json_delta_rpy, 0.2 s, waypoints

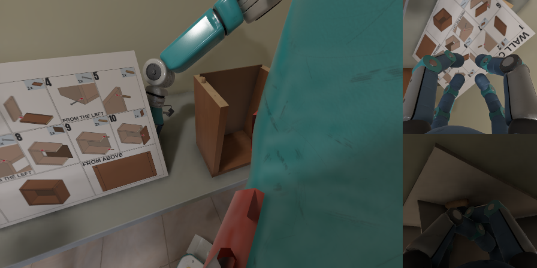R 424 -237 10, 3 55 -83, -69 61 39, 0, tips 0 24 83, -13 0 98, 0 14 124, -13 0 123. L 441 128 341, 38 -44 -82, 76 65 0, 23, tips 0 18 123, 18 0 123, 0 -18 123, -18 0 123. Base. Head -60 45. Camera 117 -70 353, 36 -61 -71, -86 -51 0

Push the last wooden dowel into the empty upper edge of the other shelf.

{"right": {"position": {"x": -7.0, "y": 1.2, "z": -2.4}, "rotation": {"roll": -0.2, "pitch": 0.1, "yaw": 0.1}, "thumb": {"thumb_x": 0.0, "thumb_y": -0.7, "thumb_z": 1.7}, "index": {"index_x": -2.2, "index_y": 0.0, "index_z": -3.2}, "middle": {"middle_x": 0.0, "middle_y": 3.5, "middle_z": 0.7}, "ring": {"ring_x": -0.4, "ring_y": 0.0, "ring_z": 0.2}}, "left": {"position": {"x": 0.2, "y": -0.2, "z": 0.4}, "grip": 0.19, "thumb": {"thumb_x": 0.0, "thumb_y": -0.1, "thumb_z": 0.0}, "index": {"index_x": 0.1, "index_y": 0.0, "index_z": 0.0}, "middle": {"middle_x": 0.0, "middle_y": -0.6, "middle_z": 0.4}, "ring": {"ring_x": -0.1, "ring_y": 0.0, "ring_z": 0.0}}, "head": {"pan": 0.1, "tilt": 0.0}}
